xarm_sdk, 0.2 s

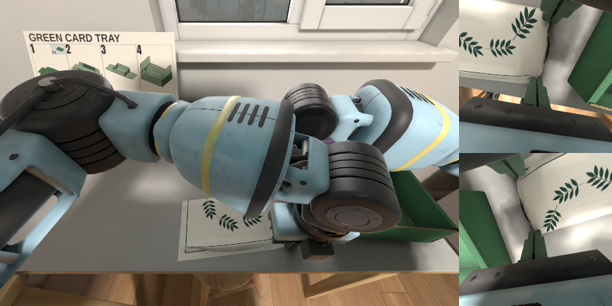R 464 -116 799, -1 0 -100, 0 100 0, 2. L 353 -119 793, 6 1 -100, 1 -100 -1, 2. Base. Head 0 46. Camera 240 0 1153, 70 0 -72, 0 -100 0
right.set_servo_cartesian([463.8, -115.9, 798.9, -179.9, -0.3, -179.9])
right.set_gripper_position(12)
left.set_servo_cartesian([353.5, -119.3, 793.2, -179.2, -3.3, 0.2])
left.set_gripper_position(12)
base.move(0.0, 0.0, 0.0)
head.move(-0.1, 45.8)

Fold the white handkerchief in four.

right.set_servo_cartesian([463.8, -115.9, 804.9, -179.9, -0.3, -179.9])
right.set_gripper_position(0)
left.set_servo_cartesian([353.5, -119.3, 796.2, -179.3, -3.2, 0.3])
left.set_gripper_position(0)
base.move(0.0, -0.1, 0.0)
